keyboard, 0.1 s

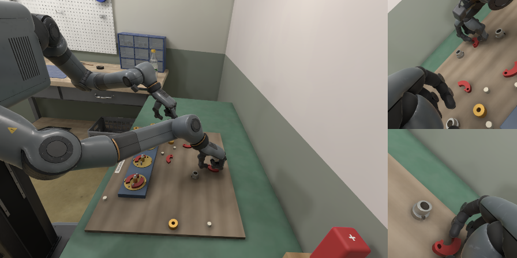R 115 488 550, 2 100 0, 99 -2 13, 13, tips 17 26 108, 26 67 109, 6 44 75, -13 40 66. L -88 404 742, 0 100 0, -97 0 25, 12, tips 17 -26 107, 26 -66 109, 6 -44 74, -13 -41 66. Base. Camera 512, 5 51 86, 100 -10 0

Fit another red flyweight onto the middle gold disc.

R> f4 x7 index 0 -1 0
